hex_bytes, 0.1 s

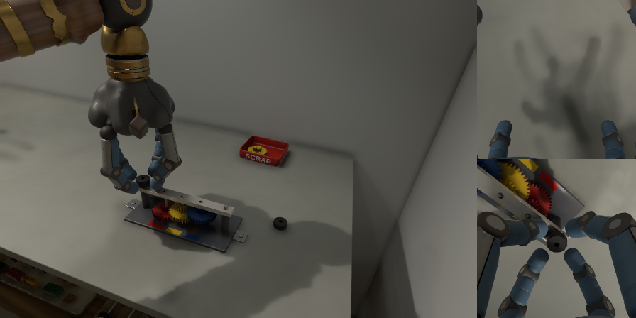R -156 298 437, 0 100 1, -92 0 40, 35, tips 0 -28 179, 28 0 179, 0 27 179, -28 0 179. L -696 240 645, 63 69 -37, -20 -31 -93, 195, tips 0 110 179, 110 0 179, 0 -110 179, -110 0 179. Base. Camera 374, 3 50 87, 100 -6 0

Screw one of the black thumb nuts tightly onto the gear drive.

7FE7FC7FF7FC8065B2D328008198007E78008007FA7EE808819804809800800800800800800000800800800800800800800800800800800800800800800
